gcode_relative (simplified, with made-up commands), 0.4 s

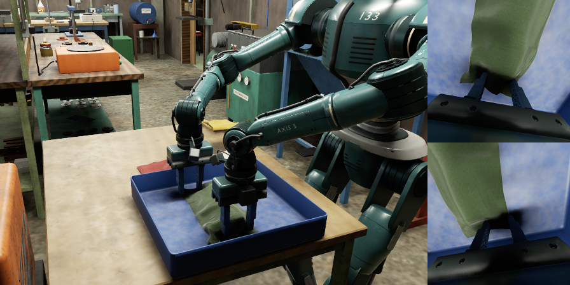R 527 -80 25, 0 -1 -100, 100 -6 0, 40. L 505 131 26, 1 1 -100, -100 9 -1, 48. Base. Camera 891 757 518, -43 -83 -37, -89 45 2

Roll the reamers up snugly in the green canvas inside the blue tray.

T1 G91 G1 X0.4 Y0.0 Z-5.2
T2 G91 G1 X0.5 Y0.3 Z-5.0
